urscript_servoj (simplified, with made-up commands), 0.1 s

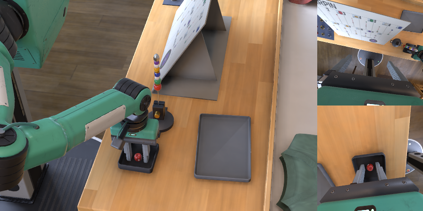R joints 104 66 -122 130 -99 72 155, 423 -305 867, 1 0 -100, -100 2 -1, 33. L joints 120 31 -81 112 -57 102 -94, 420 80 1218, 0 0 -100, 0 -100 0, 110. Torso joints 605. Camera 652 -1160 1901, -14 70 -70, 99 16 -3
right: servoj([1.8071, 1.1565, -2.1252, 2.2701, -1.7338, 1.2496, 2.7093])
right: rq_move(178)
left: servoj([2.0883, 0.5414, -1.4140, 1.9500, -0.9929, 1.7754, -1.6357])
left: rq_move(0)
set_torso([0.605])

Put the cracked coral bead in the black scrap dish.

right: servoj([1.8090, 1.1568, -2.1243, 2.2719, -1.7324, 1.2512, 2.7097])
left: servoj([2.0898, 0.5407, -1.4132, 1.9480, -0.9918, 1.7768, -1.6363])
